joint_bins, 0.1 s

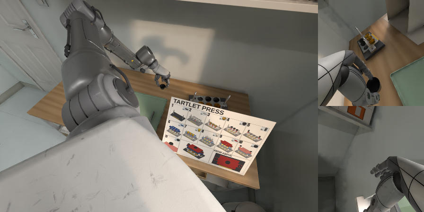R joints 85 70 -35 91 -102 101 -145, 611 -282 604, 0 0 -100, 100 0 0, 104, tips 9 -10 133, 25 112 135, 7 113 135, -11 113 131. L joints 31 96 -86 87 -2 30 64, 453 587 95, 0 1 -100, -73 69 0, 21, tips 14 -24 134, 17 -74 135, 7 -48 69, -11 -45 61. Torso joints 818. Base. Head 58 53. Camera 94 65 709, 32 51 -80, 84 -54 0

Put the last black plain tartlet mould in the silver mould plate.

128 128 128 128 128 128 128 255 128 128 128 128 128 128 128 128 128 128 128 128 142 122 124 120 113 139 137 16 128 128 128 128 128 128 128 128 128 128 128 128 128 128 128 128 128 128
